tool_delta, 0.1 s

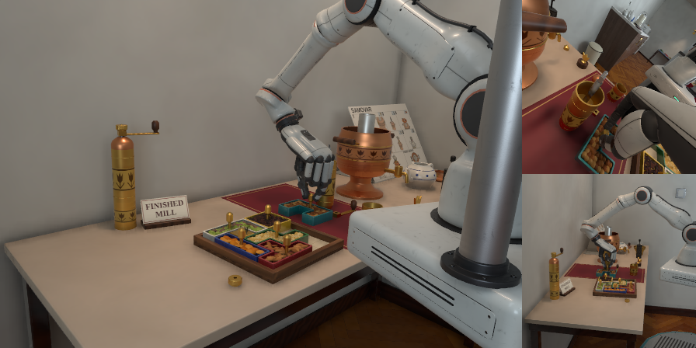R 155 344 1138, -1 100 0, 79 1 -61, 0, tips 22 51 176, 23 82 178, 9 62 99, -14 57 88, -30 57 79. Camera 407, 1 25 97, 100 -4 0

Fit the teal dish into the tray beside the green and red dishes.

R500499497500500500501t502517494i503483493m500500496r500501496l500501497
